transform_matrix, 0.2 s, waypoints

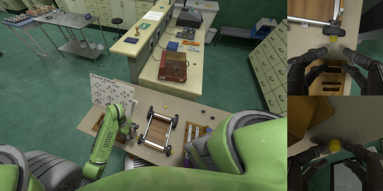R 95 -736 16, -43 -26 -86, 51 -86 0, 33, tips 18 -25 146, 18 24 147, -18 24 147, -18 -24 147. L 257 52 123, -19 -18 -96, -91 41 11, 29, tips 18 22 146, 18 -23 147, -18 -22 146, -18 23 147. Base. Head -8 56. Camera 101 -13 788, 55 -8 -83, -14 -99 0
right matrix: 0.742 0.515 -0.430 0.095 0.443 -0.857 -0.261 -0.736 -0.503 0.003 -0.864 0.016; gripper: 0.033; thumb: 0.018 -0.025 0.146; index: 0.018 0.024 0.147; middle: -0.018 0.024 0.147; ring: -0.018 -0.024 0.147
left matrix: -0.373 -0.907 -0.194 0.257 -0.896 0.406 -0.179 0.052 0.241 0.107 -0.964 0.123; gripper: 0.029; thumb: 0.018 0.022 0.146; index: 0.018 -0.023 0.147; middle: -0.018 -0.022 0.146; ring: -0.018 0.023 0.147
base: 0.000 0.000 0.000
head: -0.140 0.979

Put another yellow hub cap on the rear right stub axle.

right matrix: 0.742 0.515 -0.430 0.095 0.443 -0.857 -0.262 -0.736 -0.503 0.004 -0.864 0.016; gripper: 0.023; thumb: 0.018 -0.020 0.146; index: 0.018 0.021 0.147; middle: -0.018 0.021 0.147; ring: -0.018 -0.021 0.147
left matrix: -0.373 -0.907 -0.194 0.256 -0.896 0.406 -0.179 0.051 0.241 0.107 -0.964 0.123
head: -0.138 0.979
